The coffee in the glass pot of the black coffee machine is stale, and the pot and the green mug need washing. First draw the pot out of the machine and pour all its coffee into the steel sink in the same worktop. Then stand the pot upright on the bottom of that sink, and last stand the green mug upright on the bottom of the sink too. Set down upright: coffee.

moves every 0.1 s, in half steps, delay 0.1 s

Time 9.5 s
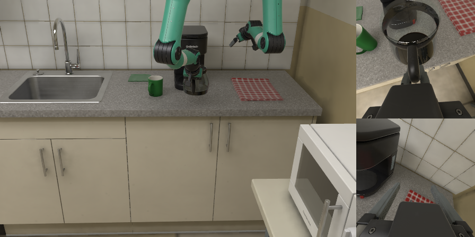C527 R585623727487550586590471531080e602595614 L525662652509581558599500484017e495593564

B501505497
B501509494
B501514491
B501519487
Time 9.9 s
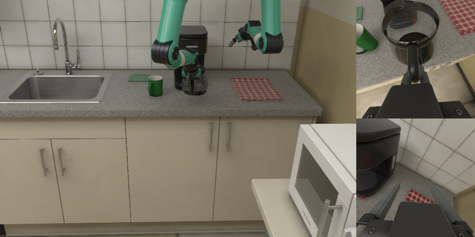C527 R584623726488550586591471530080e600595613 L523662652510581558598500483017e493593564

B502524484
B502528481
B502533478
B503537475
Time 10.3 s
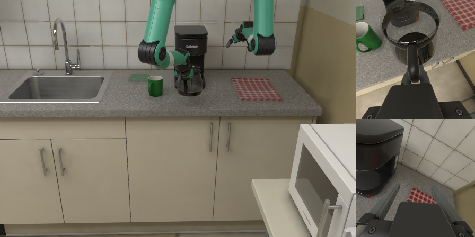C527 R579623720492550586592471526080e591595607 L515662649513581557597500478017e482593562

B504541473
B504545470
B504549467
B505553465
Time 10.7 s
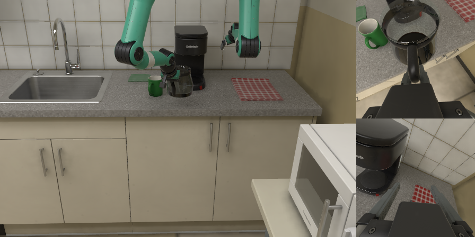C527 R571623710499550587594471518080e574595597 L500662645518581556595500470017e461593562

B506556462
B506559460
B506562458
B506565457
